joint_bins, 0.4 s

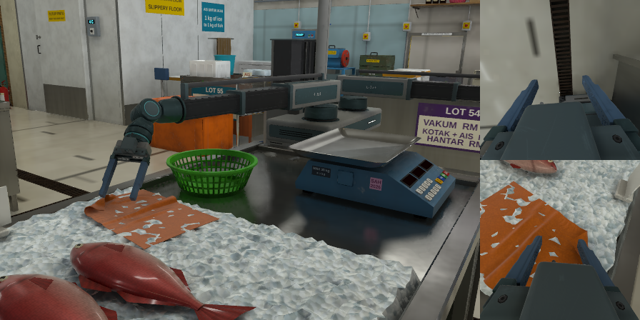R joints 99 211 205 31 -52 -47, -4 -1139 827, 30 -68 -67, -90 -44 4, 64. L joints 0 153 189 0 -90 0, 793 169 751, 0 0 -100, 0 -100 0, 80. Torso joints 500. Camera 776 -1746 1168, -56 79 -26, 81 58 1

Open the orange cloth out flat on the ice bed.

128 132 132 120 115 124 49 128 128 128 128 128 128 255 128
